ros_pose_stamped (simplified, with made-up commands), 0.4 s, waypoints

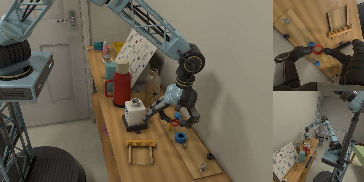R 732 -262 137, -5 2 -100, -90 42 6, 33, tips 0 -31 158, 30 110 167, 0 26 160, -30 110 167. Base. Camera 500 -932 714, 10 84 -53, 100 -9 4
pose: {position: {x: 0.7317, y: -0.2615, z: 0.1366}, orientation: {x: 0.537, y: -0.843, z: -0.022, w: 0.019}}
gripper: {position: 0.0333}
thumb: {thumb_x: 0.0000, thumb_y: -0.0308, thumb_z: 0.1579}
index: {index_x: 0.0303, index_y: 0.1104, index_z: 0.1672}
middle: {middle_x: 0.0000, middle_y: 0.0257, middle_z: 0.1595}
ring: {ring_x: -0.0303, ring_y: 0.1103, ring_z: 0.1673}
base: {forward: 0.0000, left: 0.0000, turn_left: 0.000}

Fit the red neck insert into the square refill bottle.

pose: {position: {x: 0.6326, y: -0.1497, z: 0.1923}, orientation: {x: 0.514, y: -0.857, z: -0.028, w: 0.022}}
gripper: {position: 0.0184}
thumb: {thumb_x: 0.0000, thumb_y: -0.0290, thumb_z: 0.1573}
index: {index_x: 0.0303, index_y: 0.1105, index_z: 0.1671}
middle: {middle_x: 0.0000, middle_y: 0.0229, middle_z: 0.1585}
ring: {ring_x: -0.0303, ring_y: 0.1104, ring_z: 0.1672}
